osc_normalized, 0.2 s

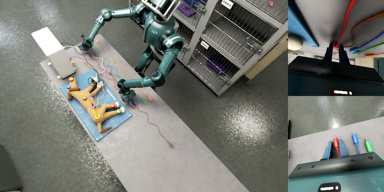R 598 -405 16, 10 -70 -71, -99 -15 0, 20. L 478 383 16, -11 70 -70, -99 -16 0, 20. Base. Camera 766 856 1266, -29 -36 -89, -85 52 7

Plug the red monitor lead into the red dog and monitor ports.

[0.000, 0.000, 0.000, -0.002, 0.009, 0.000, 0.64, -0.001, -0.001, -0.002, -0.003, 0.004, 0.001, 0.64, 0.000, 0.000, 0.000]
